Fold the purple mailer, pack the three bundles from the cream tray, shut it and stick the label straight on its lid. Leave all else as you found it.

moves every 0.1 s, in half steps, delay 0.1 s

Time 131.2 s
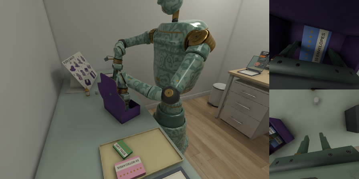C527 R461596481475596492468500595035e474541558 L477623419487599489437500577099e545578385

L526396504
L540408489501500498500
L555438458502500497500
L566468429e554474428
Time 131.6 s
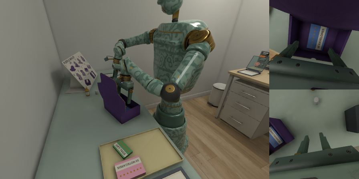C527 R461596481475596491468500595035e474541558 L484603418486598490437499578099e542570378

L569486417503500495500e576486432
L572494414e586488439
L572498414502498494500e592484443
L570498412e598478449
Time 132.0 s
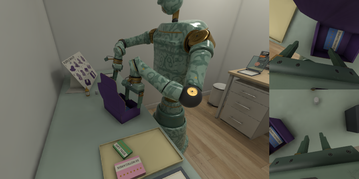C527 R461596481475596491468500595035e474541558 L500600400488599492437499578099e558566362

L570498412501500496500e600474456
L571498411503500495500e602466460
L567498410503496495500e598458467
L556498408501490496500e585450475
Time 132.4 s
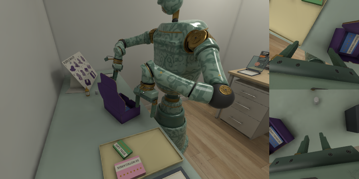C527 R461596481475596491468500595035e474541558 L515600381491599494436499577099e580560352

L524498401497470498500e549460483
L491500400496450499500e509482491
L463502407496438499500e473504500
L446502414494430501500e447516506
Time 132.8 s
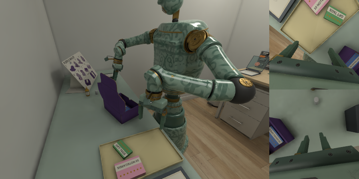C527 R461596481475596491468500595035e474541558 L517600359495599491417501556099e592552348

L439502420492428501500e431518510
L437502423492430501500e425514512
L436502425493430503500e420510516
L439508427493432503500
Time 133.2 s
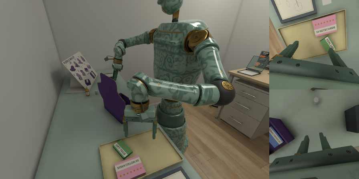C527 R461596481475596492468500595035e474541558 L504601341501599486400502505099e578556350

L448530438492442501500
L461548455494456501500
L477534476496474502500
L490510493
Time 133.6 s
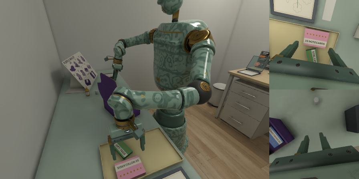C527 R461596481475596492468500595035e474541558 L494608328507599486406501466099e561558355

hold
hold
hold
hold
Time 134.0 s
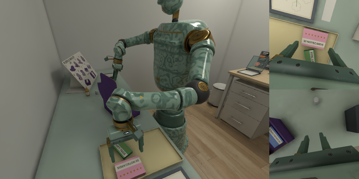C527 R461596481475596492468500595035e474541558 L493608328506599484407500464099e560558356

L504518491498500499511
L507540483
L508548486
L505544489
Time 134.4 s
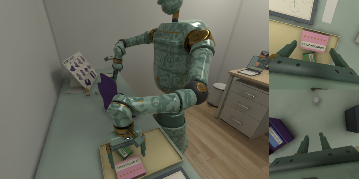C527 R461596481475596492468500595035e474541558 L494614325507598484407501464110e559559357

L503536495
L503528500
L502524501
L500520500
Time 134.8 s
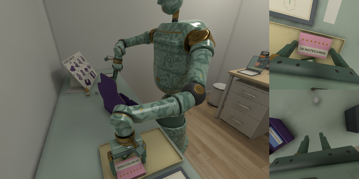C527 R461596481475596492468500595035e474541558 L494622324507598484407500464110e559562359

L500512500
hold
hold
hold
L500498500500500500496
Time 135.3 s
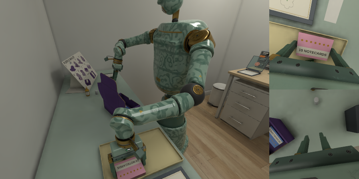C527 R461596481475596492468500595035e474541558 L494624324507598484407500464110e558562360

hold
L502500501499500502496
L502500501499500502496
hold
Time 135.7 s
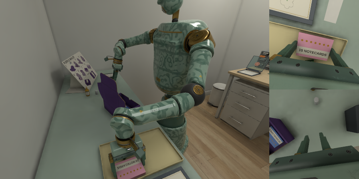C527 R461596481475596492468500595035e474541558 L494624324506598483407500464105e558563360

L500500500500500500496
L500500500500500500496
hold
L500498500500500500505
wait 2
L500454500
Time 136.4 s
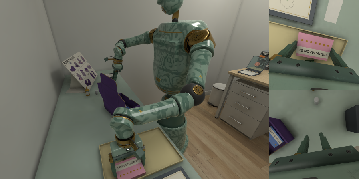C527 R461596481475596492468500595035e474541558 L494624324506598483407500464104e558562360

L502410504500502500500
L513402519503516500500
L526416539503532500500
L541444556504548498500
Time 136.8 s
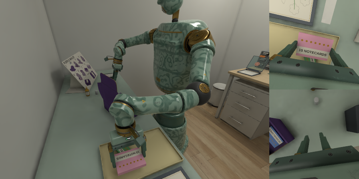C527 R461596481475596492468500595035e474541558 L495610326505598483405500470104e563559356

L552472572507560497500
L556486580508566496500
L557490582508566496500
L557492582507566497500
